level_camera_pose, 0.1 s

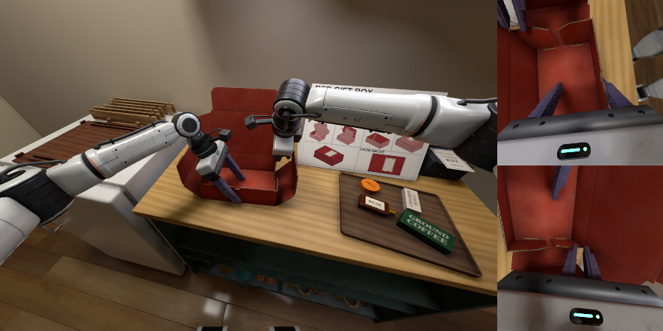R 99 363 437, 6 90 43, 12 -44 89, 15. L -33 438 354, 49 87 -9, -12 -4 -99, 89. Base. Head 0 43. Camera 458, 0 69 73, 100 0 0
R525591359506590543512456589015 L492609339549587491488496401089 B500500500 E500500

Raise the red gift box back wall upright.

R524594354505593537512463592016 L492615338547587485488489401090
